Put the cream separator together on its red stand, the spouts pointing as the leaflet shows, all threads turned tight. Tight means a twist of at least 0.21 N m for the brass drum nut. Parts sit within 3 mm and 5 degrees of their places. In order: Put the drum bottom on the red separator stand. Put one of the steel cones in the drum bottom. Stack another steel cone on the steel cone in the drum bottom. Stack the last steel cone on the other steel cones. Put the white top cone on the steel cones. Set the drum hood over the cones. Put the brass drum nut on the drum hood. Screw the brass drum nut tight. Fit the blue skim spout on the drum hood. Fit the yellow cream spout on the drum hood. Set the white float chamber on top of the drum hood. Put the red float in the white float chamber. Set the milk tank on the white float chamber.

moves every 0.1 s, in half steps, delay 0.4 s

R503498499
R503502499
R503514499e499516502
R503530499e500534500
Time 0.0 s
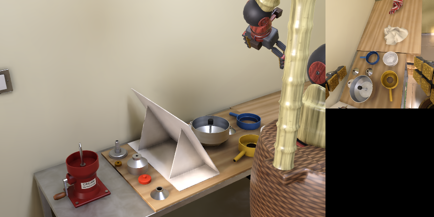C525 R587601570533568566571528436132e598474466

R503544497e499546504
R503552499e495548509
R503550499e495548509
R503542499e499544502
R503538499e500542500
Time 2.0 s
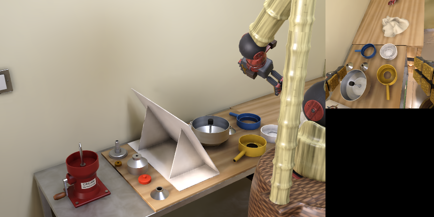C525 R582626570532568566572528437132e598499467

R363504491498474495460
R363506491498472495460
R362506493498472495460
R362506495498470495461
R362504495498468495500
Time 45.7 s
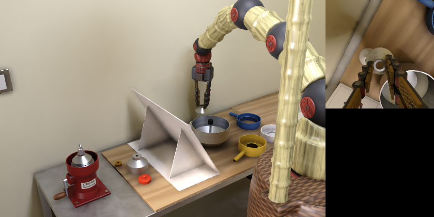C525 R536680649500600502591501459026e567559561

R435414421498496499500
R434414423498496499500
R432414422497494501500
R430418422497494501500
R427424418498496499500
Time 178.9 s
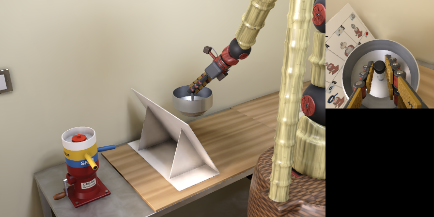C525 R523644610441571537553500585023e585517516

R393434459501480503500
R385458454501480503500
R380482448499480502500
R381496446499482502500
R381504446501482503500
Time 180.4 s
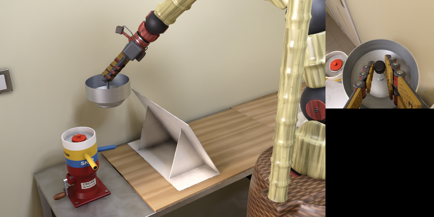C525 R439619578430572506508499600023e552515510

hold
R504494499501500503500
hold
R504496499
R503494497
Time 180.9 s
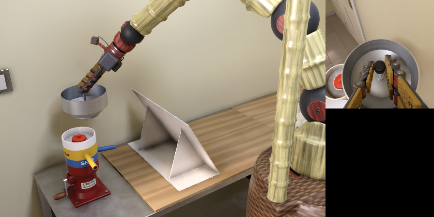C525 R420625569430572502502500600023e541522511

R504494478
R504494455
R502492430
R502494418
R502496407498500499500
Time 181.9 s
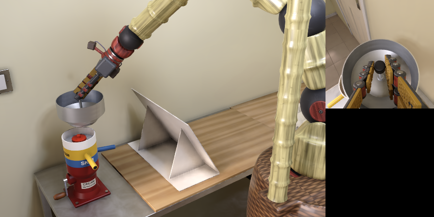C525 R420625552430571502503500600023e543518502

R504502482
hold
R503492499
hold
hold
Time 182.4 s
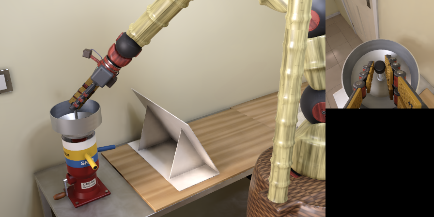C525 R419627535430571502503500600023e544515494

hold
R505494498
R507492498
hold
hold
hold
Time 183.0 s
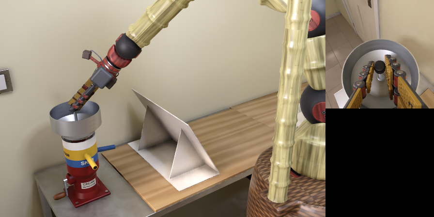C525 R419627535430571502503500600023e544515494

R503504499
R503512499
R503516499
R503512499
R504506499
hold
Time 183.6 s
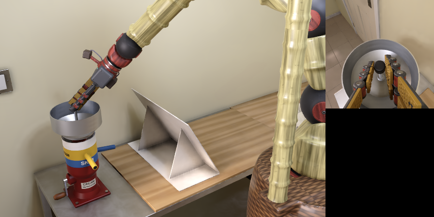C525 R419627535430571502502500600023e544515494

hold
hold
R503500499501500498515
hold
hold
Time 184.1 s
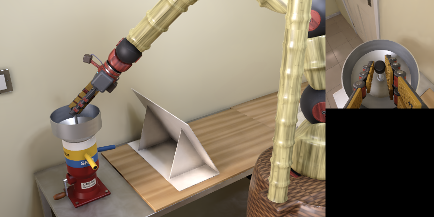C525 R419631535430571502503500600023e543517495

hold
hold
hold
hold
hold
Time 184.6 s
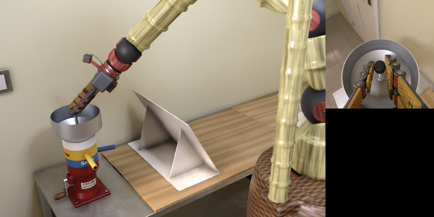C525 R419631535430571502502500600023e542517495

R505496498
hold
hold
hold
hold
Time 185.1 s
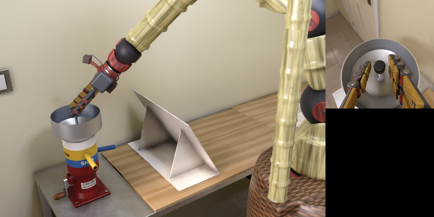C525 R419631535430572502503500600038e542517495

R513468498
R524440498499500502540
R539424497501500503540
R553430496500500500540
R567428497500500500540
R579428499501500498540
R582432498499498497540
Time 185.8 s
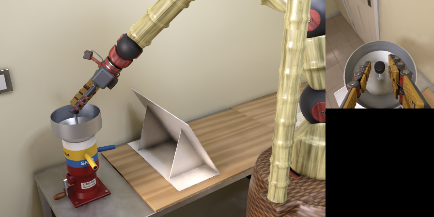C525 R421626535430571502503500600038e546514493

R575438497498498499536
R561452496
R545464499
R524480498501500498500
hold
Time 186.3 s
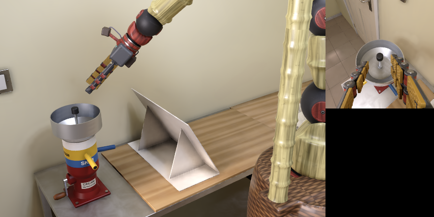C525 R438607534430571502503500600052e563502487

R503498499
hold
hold
hold
hold
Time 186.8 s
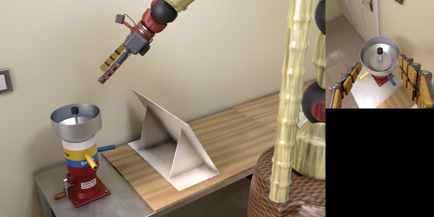C525 R448600534430571502503500600080e572497483

hold
hold
hold
hold
hold
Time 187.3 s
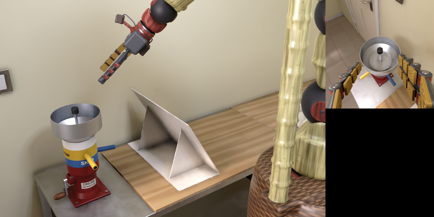C525 R448600534430571502502500600080e572497483

hold
hold
hold
hold
hold
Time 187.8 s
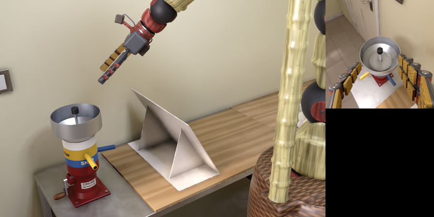C525 R447600534430571502502500600080e572497483

hold
hold
hold
hold
hold
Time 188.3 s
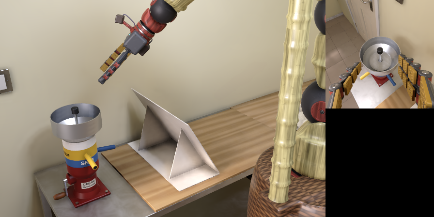C525 R447600534430571502502500600080e572497483

done
